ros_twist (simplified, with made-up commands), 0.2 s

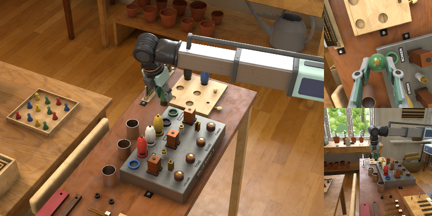R 754 117 113, -12 -27 -95, -98 21 6, 30. Base. Camera 132 1300 1204, 36 -67 -65, -89 -46 -1

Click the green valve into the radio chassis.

twist: {linear: {x: -0.089, y: 0.032, z: 0.005}, angular: {x: -0.75, y: -0.02, z: -0.10}}
gripper: {position: 0.001}
cmd_vel: {linear: {x: 0.000, y: 0.000}, angular: {z: 0.00}}
